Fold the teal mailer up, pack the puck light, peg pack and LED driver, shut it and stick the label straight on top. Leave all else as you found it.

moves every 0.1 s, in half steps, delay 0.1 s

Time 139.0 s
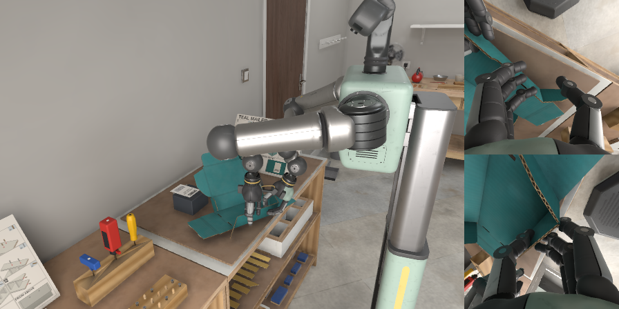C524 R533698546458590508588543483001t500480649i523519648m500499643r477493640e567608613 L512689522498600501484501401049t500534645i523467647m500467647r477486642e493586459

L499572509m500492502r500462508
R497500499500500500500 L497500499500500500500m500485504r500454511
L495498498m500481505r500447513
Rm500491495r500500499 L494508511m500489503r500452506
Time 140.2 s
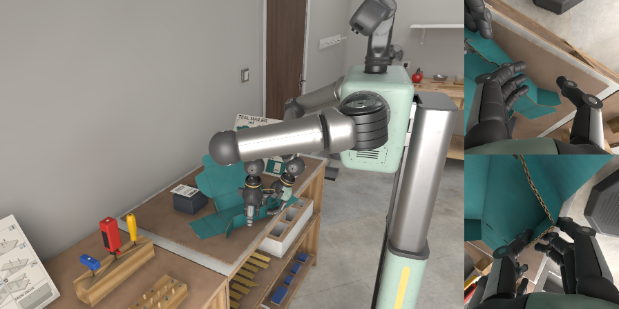C524 R532698548459591509588542477008t500474650i523523649m500500643r477493639e567608613 L512691524494600506486505401051t500535645i523467647m500466647r477462647e494589457

Rt500505498i500500499m500503500r500503501 Lr500469496
Rt500504497i500503499m500509501r500510503 Lr500473497
Rt500505495i500505498m500514502r500519505 Lr500476497
Rt500508494i500503498m500514503r500519506 Lr500479498
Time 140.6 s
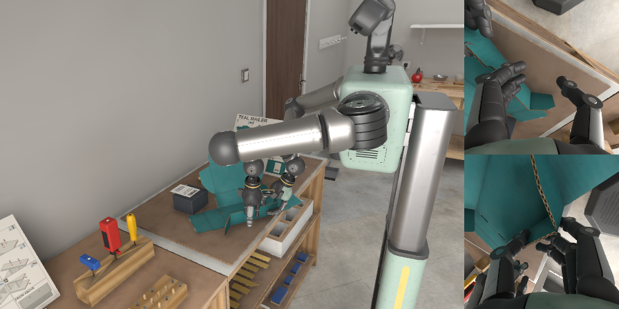C524 R532698548458590509588543478014t500472649i523526648m500504643r477497640e568607614 L511692524495600506486505401051t500535645i523467647m500466647r477455647e494589457

Rt500510493r500515504 Lr500482498
Rt500512494i500499500r500509503 Lr500484499
Rt500511496i500498500m500499500r500501501 Lr500487499
Rt500519494i500492499m500493498r500494499 L502504506r500489500
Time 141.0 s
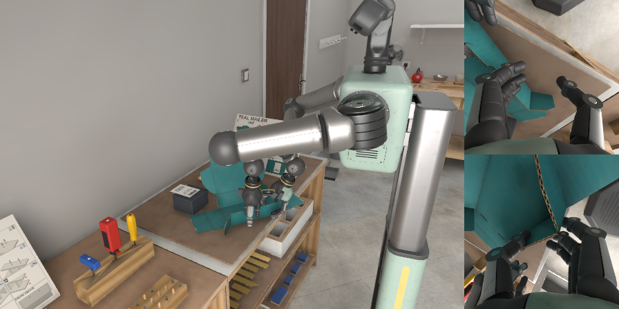C524 R532699548459591509588542478026t500473645i523530646m500517646r477516646e568608613 L512692525495600506485505401051t500535645i523467647m500466647r477456647e494589458

Rt500529489i500485497m500488496r500487496 Lr500490500
Rt500535484i500480495m500485494r500484494 Lr500491500
Rt500531486m500490497r500490496 Lr500492500
R503494490498506494500t500526489i500483497m500497499r500497499 Lr500492500
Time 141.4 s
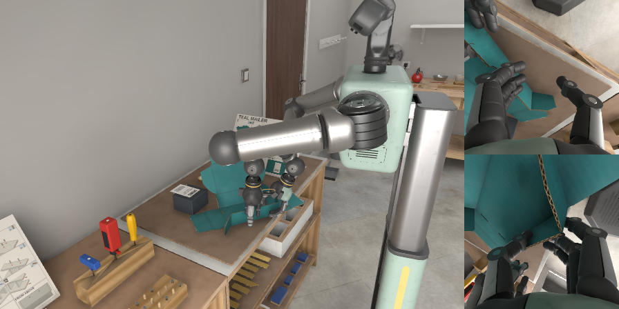C524 R532698548459591509588542478012t500477645i523532646m500507643r477506643e568607613 L512692525495600506484505401051t500535645i523467647m500466647r477460648e494589458

R501492491493526488500t500520491i500485497m500502501r500503501 Lr500493500
R497492493491538482500t500514494i500488498m500504501r500506502e459486466 Lr500494500
R494494496490546480500t500507497i500492499m500505502r500507503e440454467 Lr500495500
R491492499488550479500t500502499i500497500m500506502r500507503e444440472 Lr500496500
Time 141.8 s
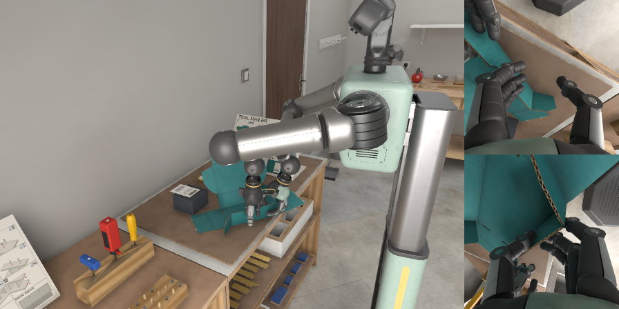C524 R531698548468594511585533458006t500483644i523528646m500507643r477504642e563608609 L512692525495600506484505401051t500535645i523467647m500466647r477461647e494589458

R492492501488552479500t500500501i500498500m500504502r500504502e453438479 Lr500498500
R490492502488552479500t500495502i500496501m500509502r500511502e466448485 Lr500500501
R489494504488552479500t500494502i500495501m500508502r500509502e480462493 Lr500502500
R493496505490536485500t500496502e493482498 Lr500503500
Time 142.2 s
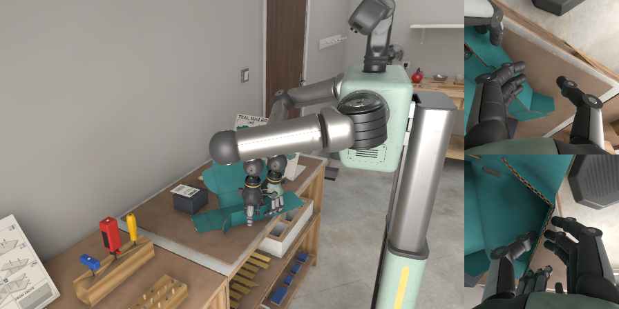C524 R529697548487599510565516426011t500484643i523524646m500513645r477511645e554595605 L512693526496600505485504401051t500535645i523467647m500466647r477460647e494589459

Rt500498501e498494501 Lr500504500
Lr500504500
Rr500501500 Lr500504500
hold
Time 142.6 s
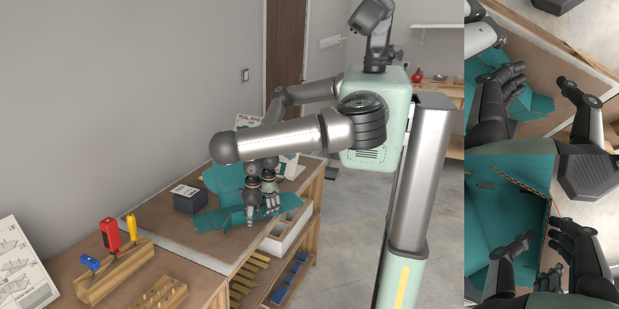C524 R528697549495600507553508416021t500480645i523519646m500519646r477518647e553593605 L512693525496600504485504401051t500535645i523467647m500466647r477464647e494589459

Lr500502499
hold
Lr500501499
hold
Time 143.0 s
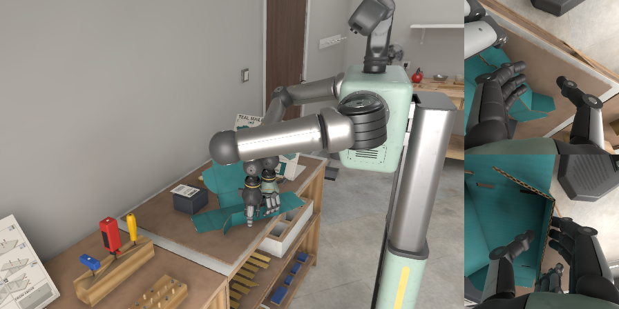C524 R528697549495600507554508416021t500480645i523519646m500519646r477519647e553593605 L512693525496600504485504401051t500535645i523467647m500466647r477468647e494589459

Rt500503500i500498500m500498500r500498500 L499492496
Rt500505500i500495500m500496500r500495500 L490468485r500499500
Rt500505500m500495500 L478446472500506500500
Rt500505500i500501500m500495500r500495500 L473448468504528500500e486454447
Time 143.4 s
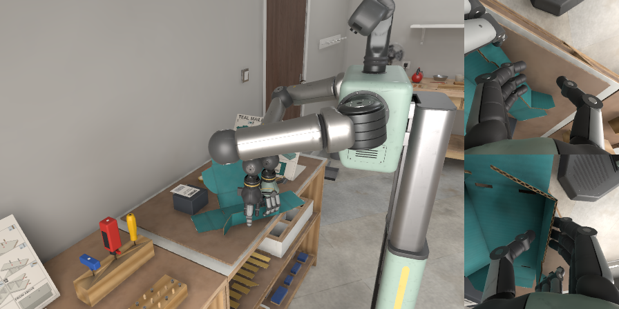C524 R528697549495600507554508416018t500481645i523518647m500517646r477517647e553593605 L510690524496600504485504401051t500535645i523467647m500466647r477468646e493588457

Rt500505500m500495500r500495500 L470458467510552503500
Rt500505500m500495500r500495500 L469468469514570503500
Rt500505500m500495500r500495500 L470478473514578503500
Rt500505500m500495500r500495500 L475486480514578503500e502480437
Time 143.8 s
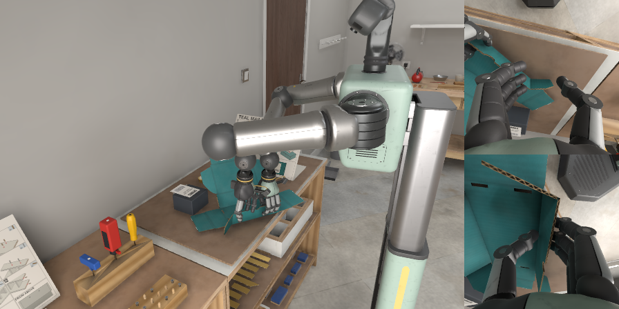C524 R528697549495600507554508416007t500487645i523519647m500512647r477512647e553592605 L504680518497599512451509413051t500535645i523467647m500466647r477468646e491579443

R500498500t500505500m500495500r500495500 L482490487517580504500e504482449
Rt500505500m500495500r500495500 L486494492517582504500e504484455
Rt500507497i500496499m500496498r500497499 L489498494517582504500e504490471
Rt500518489i500489496m500489494r500492495 L490500495517580504500
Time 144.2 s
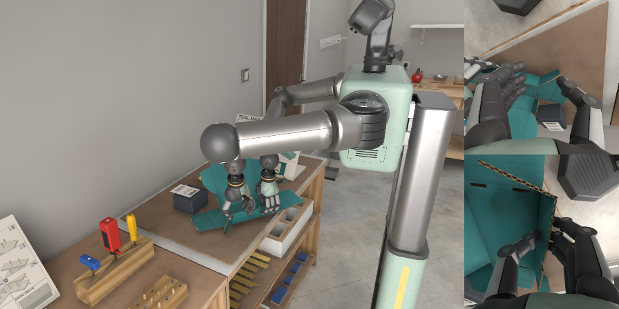C524 R528696549495600507554508416000t500491646i523519647m500509648r477506647e553592605 L499678514505597524410515458051t500535645i523467647m500466647r477468646e492575431

Rt500527481i500484494m500483491r500487492 L488498496517580504500
Rt500527481i500486494m500482491r500486492 L490498495515582505500
Rm500481491r500485493 L490496497515582505500e494486517
L490498497517580504500e495480526
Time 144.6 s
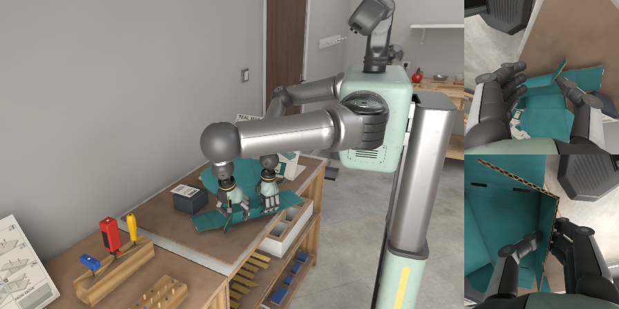C524 R528696549495600507554508416000t500494643i523514645m500509647r477505645e553592605 L496678513517594528403512519051t500535645i523467647m500466647r477468646e492573428

Rt500525484i500487496 L490498495517578504500
L489498498517582504500
L490498497512572504500
L496496500508542503500
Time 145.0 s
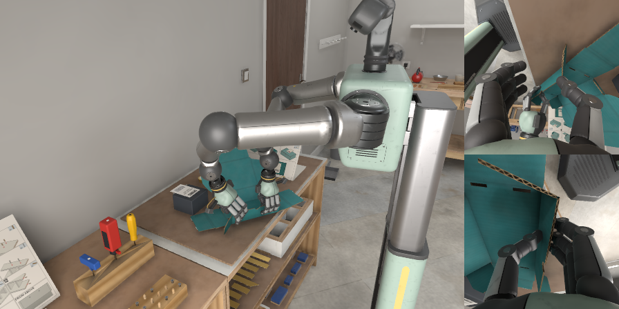C524 R528697549495600507553508416000t500494643i523513645m500509647r477505646e553592605 L494678513532592524436502577051t500535645i523467647m500466647r477468646e491567437

L500498500503514501500
L504498499500502500500
hold
hold
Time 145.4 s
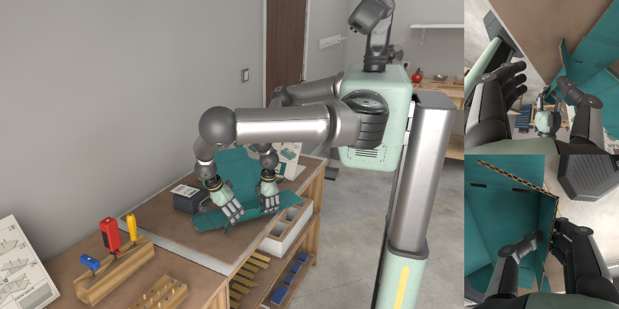C524 R528697549495600507554508416000t500494643i523513645m500509647r477505646e553592605 L493678513535591522447500585051t500535645i523467647m500466647r477468646e491567438

R499500498 L501500497 B499500498
R497500497500498500500i500488495m500480491 L498500494500498500500 B499501495
R493498494500496500500 L496498491500496500500 B498502493
R488498492500496500500 L495498487500494500500 B497502490
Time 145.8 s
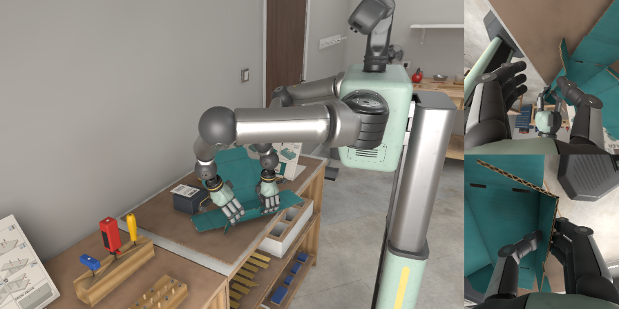C524 R528697549496600507553508416000t500494643i523513645m500509647r477505646e553592604 L493678513535591522447500585051t500535645i523467647m500466647r477468646e491567438

R485498489501494502500 L493498481500494500500 B496502487
R483498490501494502500 L492498481500494500500 B495503484
R480498489500492500500 L491498480500494500500 B494504482
R479498487500492500500 L490498476500492500500 B494504480
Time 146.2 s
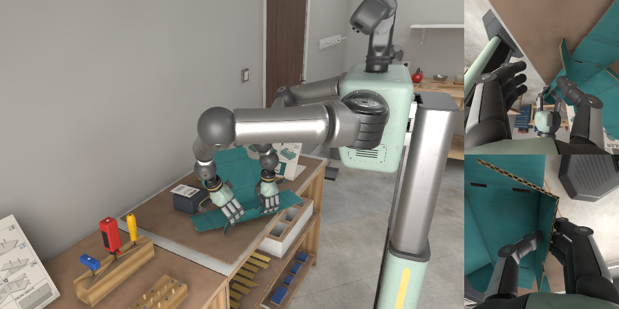C524 R528697549495600507553509416000t500494644i523513645m500508647r477505646e557592603 L493678512535591522446500584051t500535645i523467647m500466647r477468646e490567438

R478498486500492500500 L488498475501492502500 B494504479
R475500485500492500500 L488500475500492500500 B493504479
R475500486500490500500 L488500475500490500500 B493504478
R477498485498490501500i500487494m500480489r500486493 L487498475498490501500 B493505477
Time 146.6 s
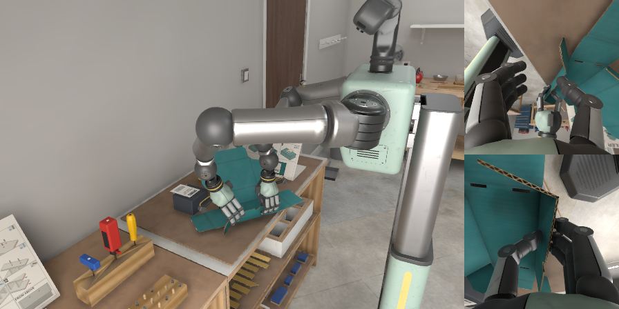C524 R528697548496600508553509416000t500494644i523513645m500508647r477505646e562592599 L493678512535591522447500585051t500535645i523467647m500466647r477468646e489567437

R476498485498492501500 L489498476498492501500 B493505478
R476498486500492500500 L488498475500492500500 B493504479
R478498485501492502500 L489498477500492500500 B494504480
R481498488501492502500 L490498480500492500500 B495504481
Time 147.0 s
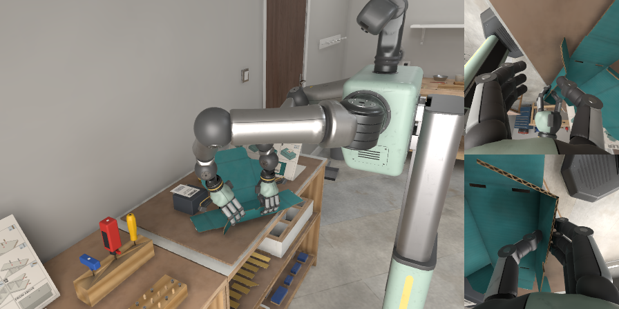C524 R528697548496600507554508416000t500494644i523513645m500508646r477505646e569592596 L493678512534591522446500584051t500535645i523467647m500466647r477468646e488567437

R484500489500492500500 L491498482500494500500e502496487 B495503483
R485500491500494500500 L492498484500494500500e500494488 B495502486
R488498493500496500500 L495496489 B496502488
R494498494500496500500 L499498491500496500500 B497502491
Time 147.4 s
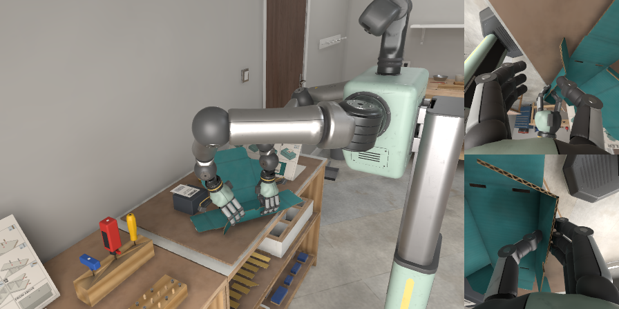C524 R528697548495600508554509416000t500494644i523513645m500508646r477505646e573592592 L493678512535591522446500584051t500535645i523467647m500466647r477468646e487566437

R498500497 L498500494 B498502494
hold
R500498500 L502498499
hold
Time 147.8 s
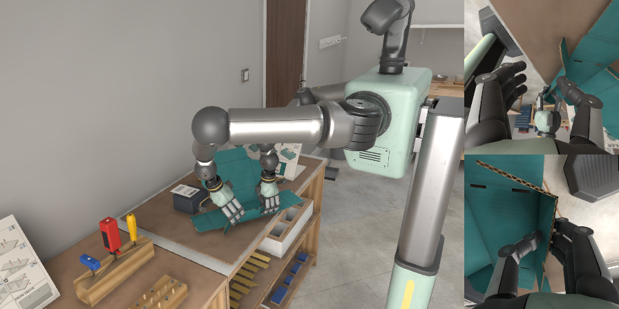C524 R528697548496600508553509416000t500494644i523513645m500508646r477505646e574592591 L493678512535591522446500584051t500535645i523467647m500466647r477468646e487566437

R503498500
hold
hold
R510498498500498500500 L520498493500496500500e500512486
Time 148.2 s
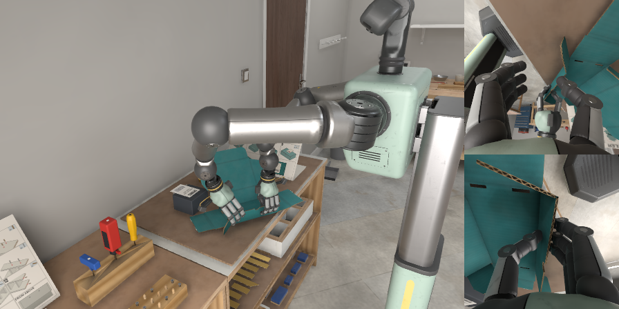C524 R528697548495600508553509416000t500494644i523513645m500508646r477505646e574592591 L493678512535591522446500584051t500535645i523467647m500466647r477468646e487566437

R518498497500494500500t500525485 L537498486500492500500e501520467
R525498494500492500500 L542498483500490500500e503516466
R530498494500490500500 L542496483500490500500
R534498496500488500500 L541496486500492500500
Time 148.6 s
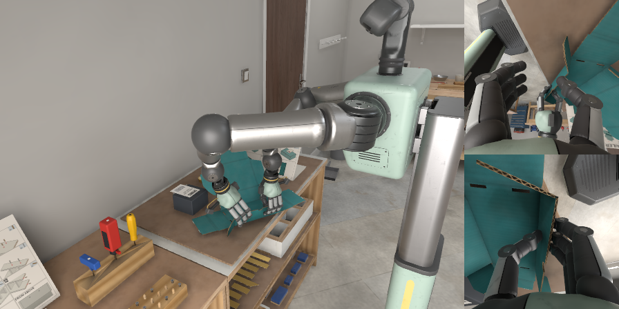C524 R531697547495600507557509418000t500494644i523513645m500508646r477505646e575592592 L500678509533591524441500581051t500535645i523467647m500466647r477468646e487569431

R537498493500486500500 L543498484500492500500
R534500493500488500500 L542500483500490500500
R533500494500488500500 L542498483500490500500
R527498496500490500500 L540498484500490500500
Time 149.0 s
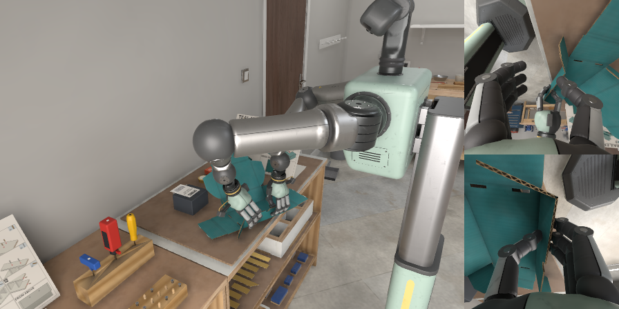C524 R538697546494600507565509424000t500494644i523513645m500508646r477505646e577592595 L508678505532591526436500577051t500535645i523467647m500466647r477468646e489570424

R519498496500494500500 L538498485500492500500
R513498498 L526498492500496500500
L509498499500498500500
hold
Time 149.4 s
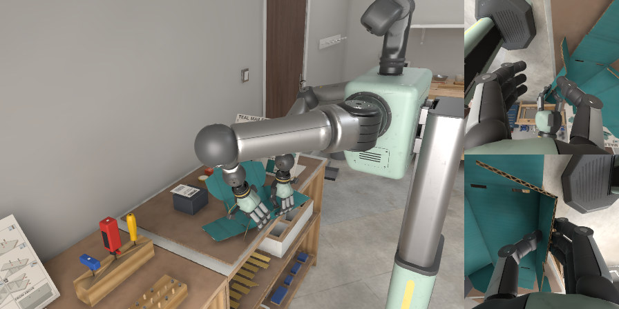C524 R542696545494600507568509427000t500494644i523512645m500508646r477505646e578592596 L514678503530591528432500573051t500535645i523467647m500466647r477468646e490572419

hold
Rt500519489i500490496m500484492r500490495
Rt500507497i500497499m500494498r500496499
Rt500499500i500501500m500501500r500501500
hold
Ri500501500
Rt500500499m500500499r500501500
Rt500497500i500503500m500502500r500503500
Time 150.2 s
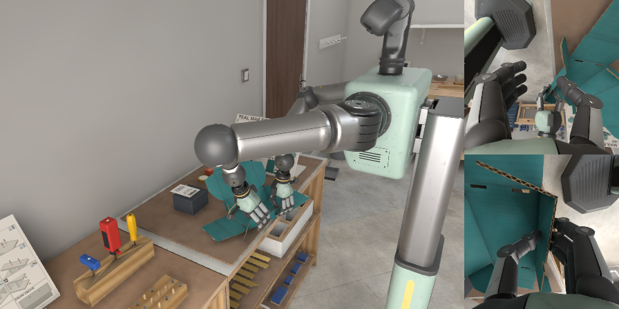C524 R542697545494600507568509427001t500492644i523515645m500510647r477507646e578592596 L514678503530591528432500573051t500535645i523467647m500466647r477468646e490572419

Rt500491500i500508500m500507500r500510500
Rt500485500i500511501m500511500r500512500
Rt500485500i500514501m500512499r500514500
Rt500486501i500514501m500512500r500513501
Rt500487500i500514500m500511500r500513500
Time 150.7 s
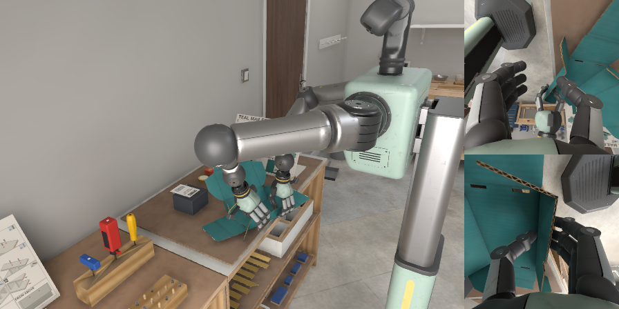C524 R542697545494600507567509427021t500480644i523524646m500519647r477518646e578592596 L514678503530591528432500573051t500535645i523467647m500466647r477468646e490572419

Rt500489500i500511500m500510500r500511500
Rt500492500m500507500
Ri500502500
Ri500499500
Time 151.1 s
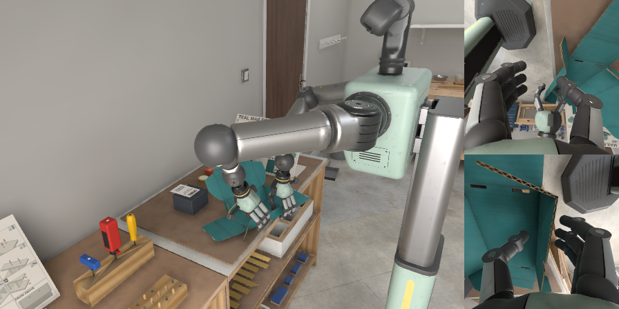C524 R542697545494600507568509427045t500468645i523538646m500531646r477531647e578592596 L514678503530591528432500573051t500535645i523467647m500466647r477468646e490572419

Ri500498500
R502494499i500497500
R503486498i500497500
R507468493i500497500
R510454490500502500500i500497500e493470500
